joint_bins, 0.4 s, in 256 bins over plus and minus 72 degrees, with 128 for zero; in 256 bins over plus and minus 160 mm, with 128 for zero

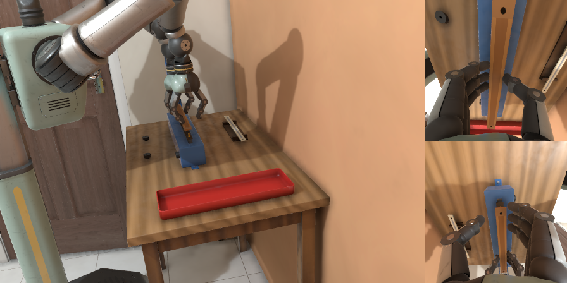R joints 128 33 -123 126 -64 19 16, 434 -157 170, 1 0 -100, -95 32 -1, 41, tips 0 -30 145, 23 29 146, 0 29 146, -23 28 146. L joints 118 12 -120 105 -59 20 -17, 486 30 133, 0 -1 -100, 95 -32 0, 21, tips 0 20 144, 23 -19 146, 0 -19 146, -23 -19 146. Torso joints 697. Base. Camera -81 -1224 554, 45 81 -38, 85 -52 -9

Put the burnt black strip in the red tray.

123 116 134 121 129 129 135 85 128 128 128 128 128 128 128 128 128 128 128 128 131 140 130 150 127 121 137 13 128 128 128 128 128 128 128 128 128 128 128 128 128 128 128 128
